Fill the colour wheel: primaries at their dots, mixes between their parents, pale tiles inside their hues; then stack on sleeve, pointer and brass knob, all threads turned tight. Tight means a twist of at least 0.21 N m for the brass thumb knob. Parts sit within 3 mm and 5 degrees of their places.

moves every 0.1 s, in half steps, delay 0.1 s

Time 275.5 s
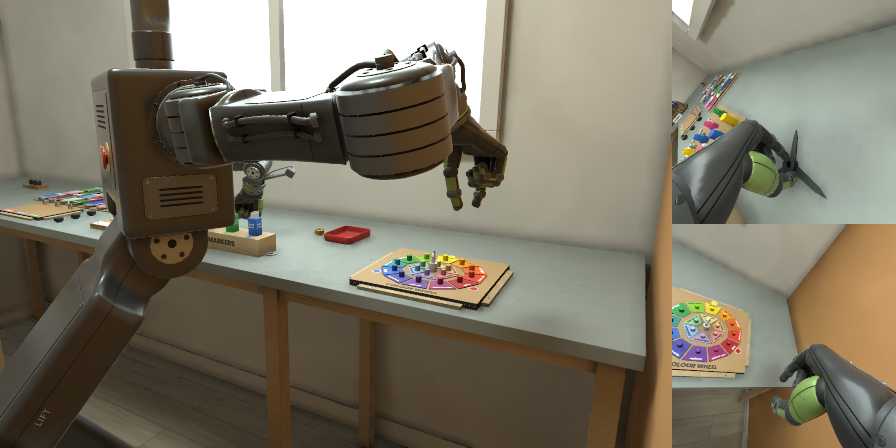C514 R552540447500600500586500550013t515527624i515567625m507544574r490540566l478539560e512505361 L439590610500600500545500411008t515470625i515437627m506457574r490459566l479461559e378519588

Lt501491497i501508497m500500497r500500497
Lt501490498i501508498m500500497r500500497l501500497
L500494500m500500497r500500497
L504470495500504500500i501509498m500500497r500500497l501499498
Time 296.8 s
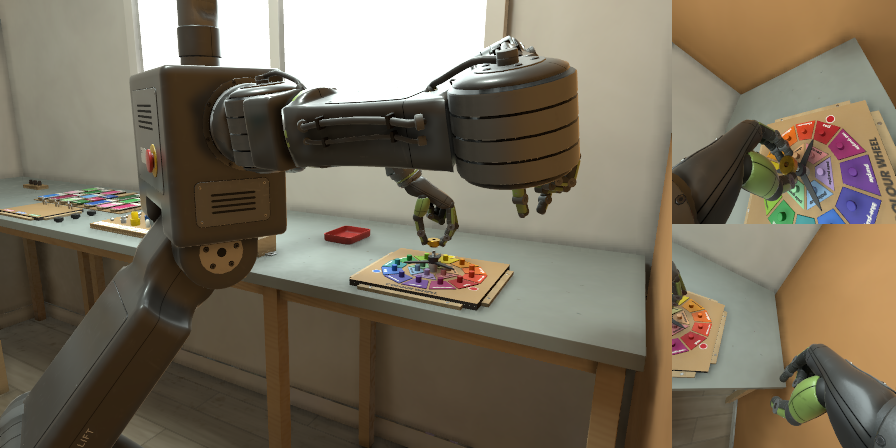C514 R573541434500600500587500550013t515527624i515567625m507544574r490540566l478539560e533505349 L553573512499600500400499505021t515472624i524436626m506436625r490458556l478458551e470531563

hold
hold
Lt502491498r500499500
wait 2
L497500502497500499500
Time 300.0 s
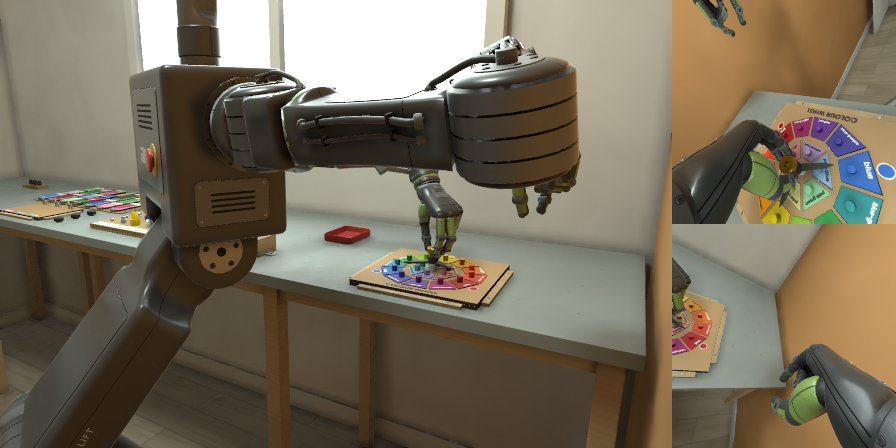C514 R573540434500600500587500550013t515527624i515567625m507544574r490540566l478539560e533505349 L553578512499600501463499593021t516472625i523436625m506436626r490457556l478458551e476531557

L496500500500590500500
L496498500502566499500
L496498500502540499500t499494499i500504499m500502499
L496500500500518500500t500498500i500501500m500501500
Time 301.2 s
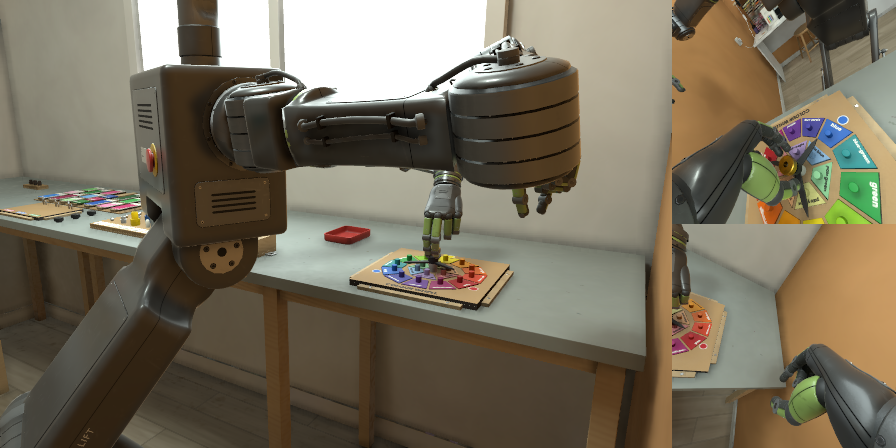C514 R573540434500600500587500550013t515527624i515567625m507544574r490540566l478539560e533505349 L553578512500600500532500595041t515482625i524426625m506425626r490460561l478461555e491526541

Lr500500502
Lr500500502l501500502
hold
Ll500500502
Ll500500502
L496496500502492499500t500501500i500499500
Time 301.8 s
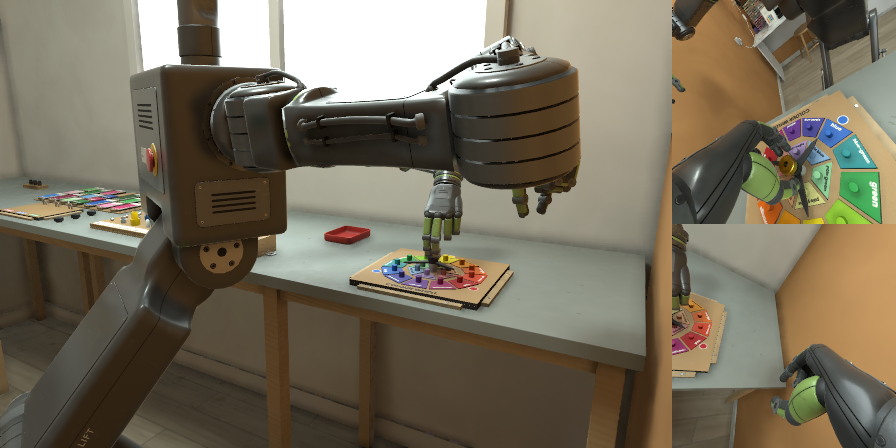C514 R573540434500600500587500550013t515527624i515567625m507544574r490540566l478539560e533505349 L553578512500600500532500595040t515481625i524426625m506425626r490460566l479461558e491526541

L497496499502466499500
L497496499500436500500e454512563
L496498500500414500500
L497498502499406498500
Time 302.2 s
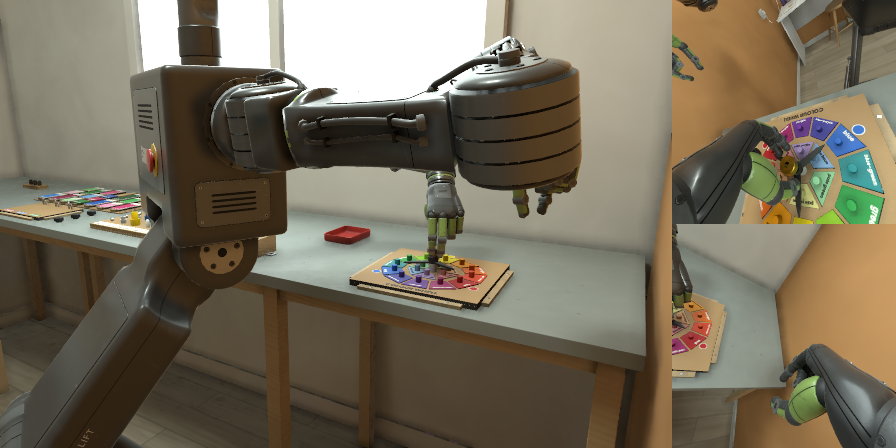C514 R573541434500600500587500550013t515527624i515567625m507544574r490540566l478539560e533505349 L553578512500600501500499600042t515481625i524425625m506425626r490460566l479461559e486527548

L498498501497404499500
L497500499497408499500
L497500499500414500500
L497498499500418500500
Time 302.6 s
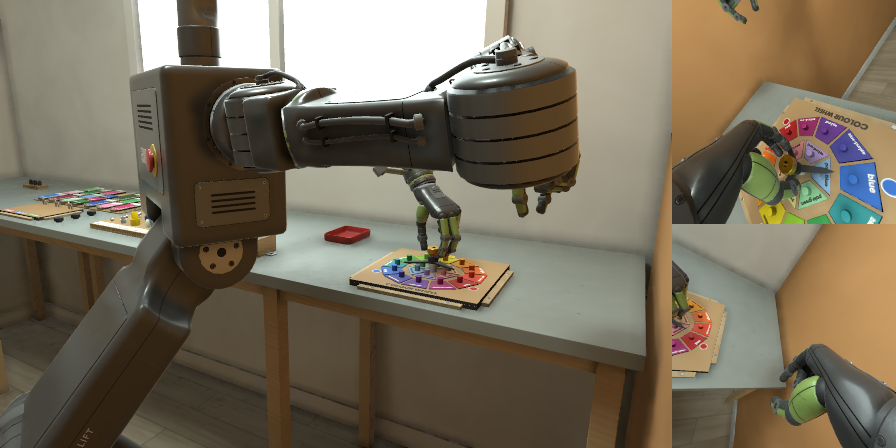C514 R573540434500600500587500550013t515527624i515567625m507544574r490540566l478539560e533505349 L553578512500600501436499577042t515481625i524425625m506425626r490460566l479461559e472529562

L498498501497418499500
L497498502497418499500
L498498504500418500500
L499500503500410500500
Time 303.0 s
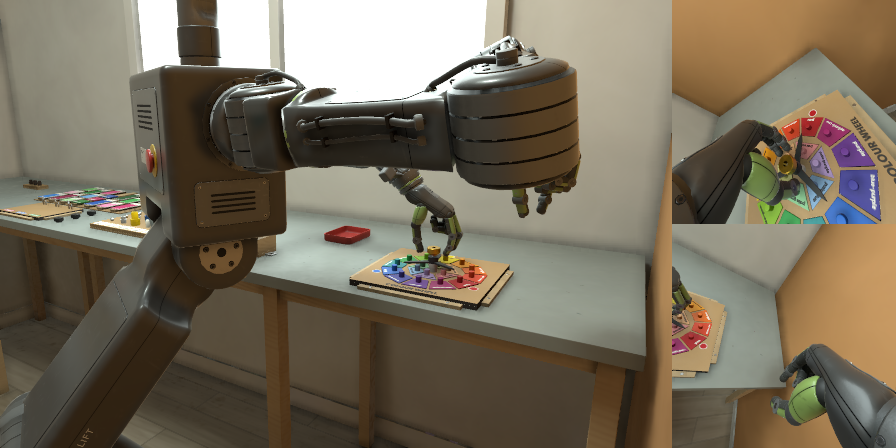C514 R573540434500600500587500550013t515527624i515567625m507544574r490540566l478539560e533505349 L553578512500600500404500527042t515481625i524425625m506425626r490460566l479461559e468527565

L499498503500402500500
L498498501500398500500
L498498501500398500500
L499498503500400500500
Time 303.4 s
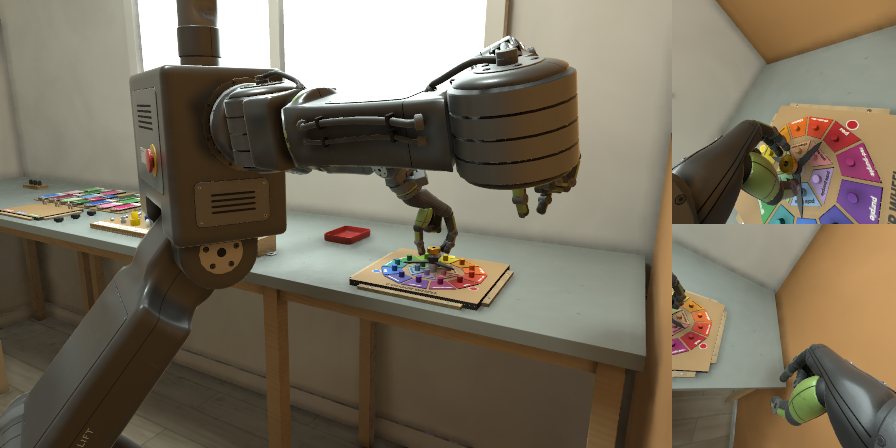C514 R573541434500600500587500550013t515527624i515567625m507544574r490540566l478539560e533505349 L553578512500600500410500457042t515481625i524425625m506425626r490460566l479461559e475532558

L498498501501398502500e560512425
L496500500501398502500e563488425
L496500500501398502500e561460431
L496498500501400502500e558444433
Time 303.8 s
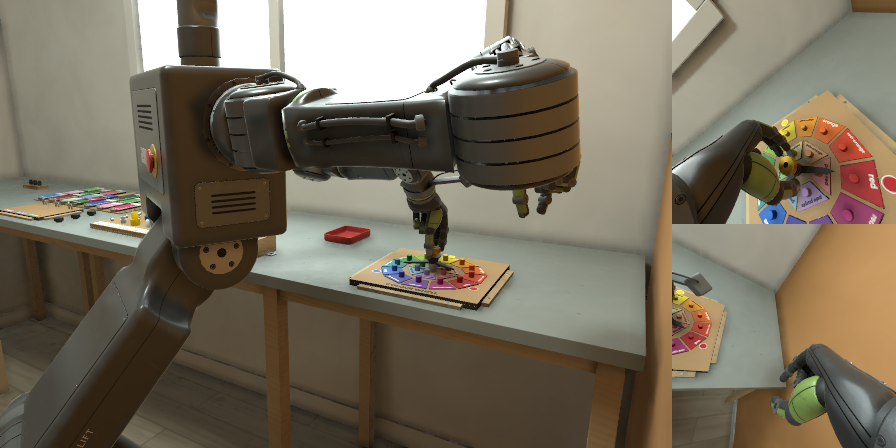C514 R573541434500600500587500550013t515527624i515567625m507544574r490540566l478539560e533505349 L553579512501600500463500407042t515481625i524425625m506425626r490460566l479461559e486534544

L497496502501406502500e550444435
L497496502501428502500e533456450
L497496499500456500500e518472468
L497496499500478500500
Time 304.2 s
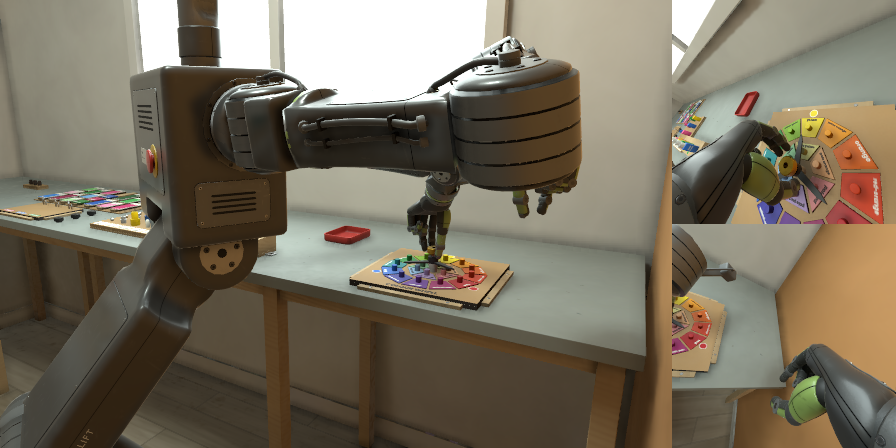C514 R573541434500600500587500550013t515527624i515567625m507544574r490540566l478539560e533505349 L553578512500600501523501403042t515481625i524425625m506425626r490460566l479461559e496523532

L497498502
hold
hold
hold
hold
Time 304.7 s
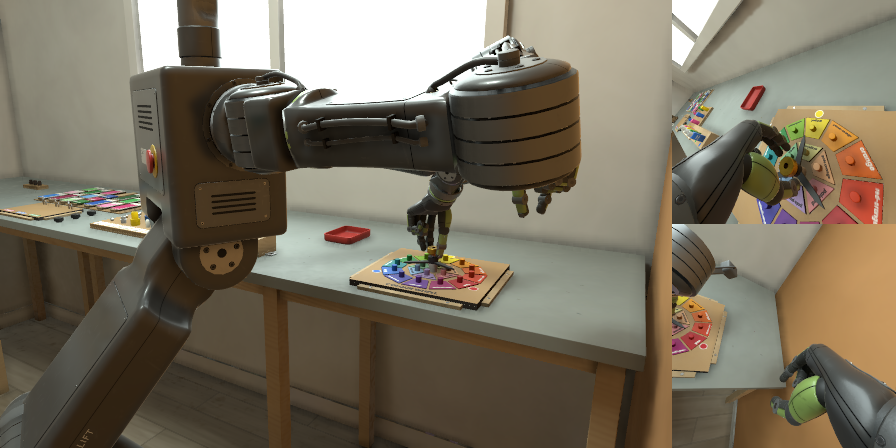C514 R573540434500600500587500550013t515527624i515567625m507544574r490540566l478539560e533505349 L553578513500600501528501404042t515481625i524425625m506425626r490460566l479461559e497522530

L497498499
L497500499
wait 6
L496494498499500498500t500494500i500505500m500506500
L497490495497500499500
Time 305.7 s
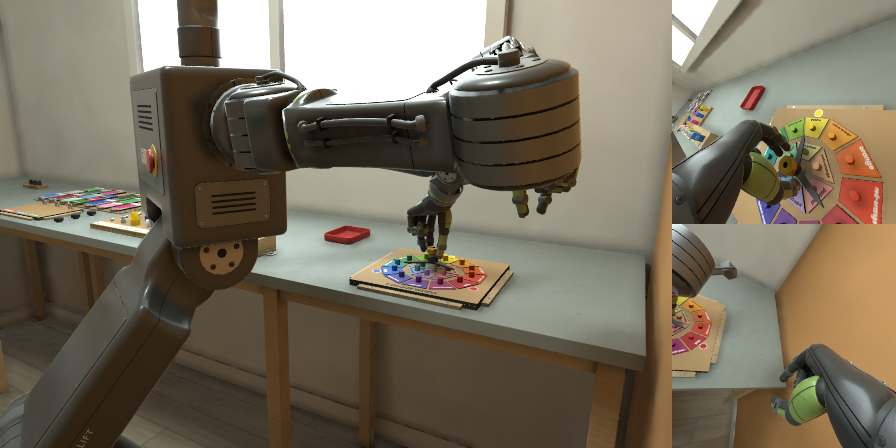C514 R573541434500600500587500550013t515527624i515567625m507544574r490540566l478539560e533505349 L553579512500600501528501404042t515481625i524425625m506425626r490460566l479461559e497522530

Lt500494500i500505500m500506500
Lt500495500i500505500m500506500
Lt500495500i500505500m500506500
Lt500495500i500505500m500506500
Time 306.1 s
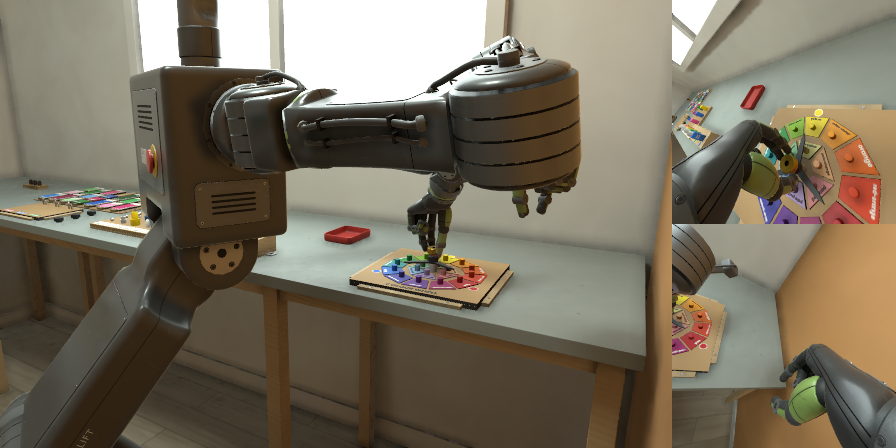C514 R573540434500600500587500550013t515527624i515567625m507544574r490540566l478539560e533505349 L553578512500600500528500404027t515474625i524431626m506433626r490460566l479461559e497522530

Lt500499500m500501500
Lt500491498i499504499m500505498r500500499l500500499
L498498501500506500500t501483495i499508498m500508496r500500497l500500497
L498498501500532500500t502476491i498511496m499511494l501500497e493486520
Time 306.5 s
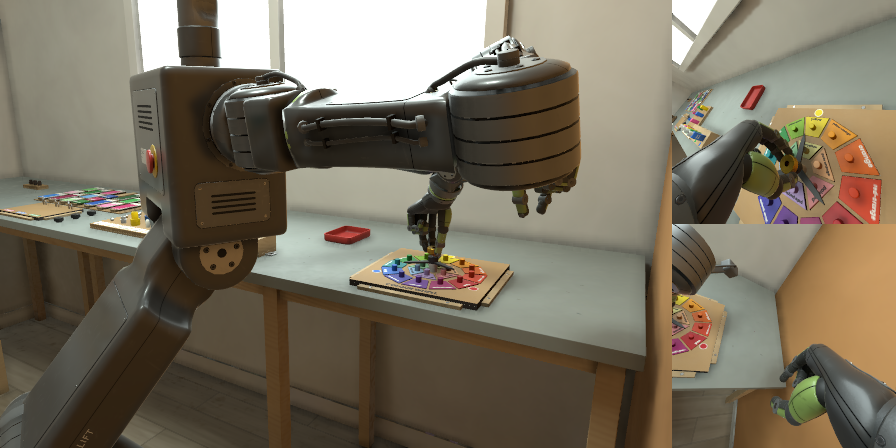C514 R573540434500600500587500550013t515527624i515567625m507544574r490540566l478539560e533505349 L553578512500600500528500404022t515472625i524434626m506436626r490460566l479461559e497522530

L499498503501564497500t502478492m499511495r500500497e488462542
L498500504499584498500t502477492i498512496m500512495r500500497l501499498
L498500504500594500500r500500497l500500498e467468566
L498500504500600500500r500500497l500500498
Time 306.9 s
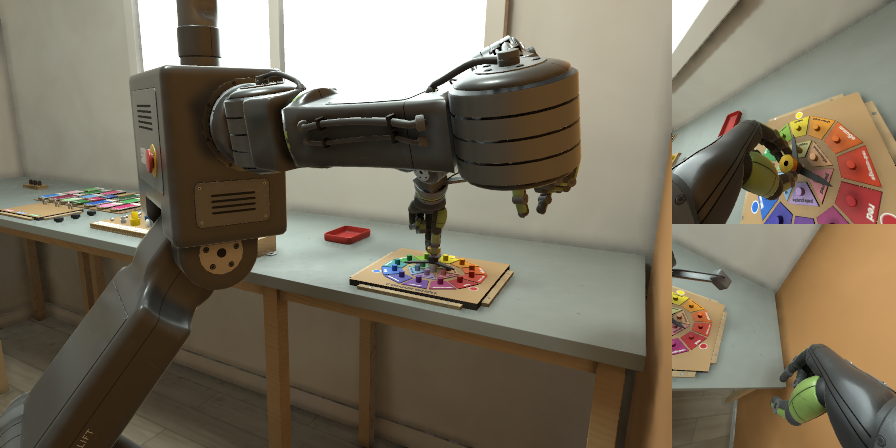C514 R573540434500600500587500550013t515527624i515567625m507544574r490540566l478539560e533505349 L553578512500600500479500402020t516471624i523435625m506437625r490460562l479460555e494516538

L499500503499600498500t501477492r500500497l500500498
L499500503499598498500
L498502501499598498500m499511496r500499498l500499498
L500502500499600498500e444488559
